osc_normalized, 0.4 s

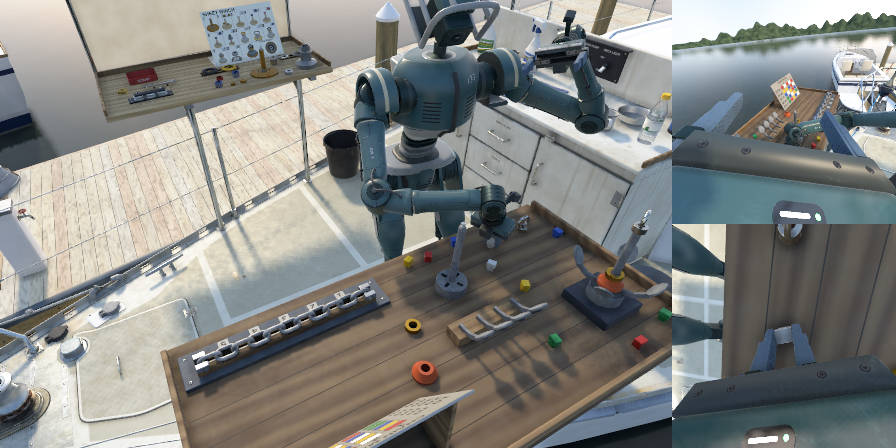R 434 6 28, -17 32 -93, 88 47 0, 23. L 339 134 485, 61 -79 -7, -77 -56 -31, 109. Base. Camera 1201 -714 913, -73 23 -64, 32 95 -3

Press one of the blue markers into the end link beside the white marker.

[-0.115, -0.227, 0.245, 0.000, -0.003, -0.199, 0.99, 0.136, 0.075, -0.389, 0.187, 0.212, -0.069, -0.02, 0.000, 0.000, 0.000]
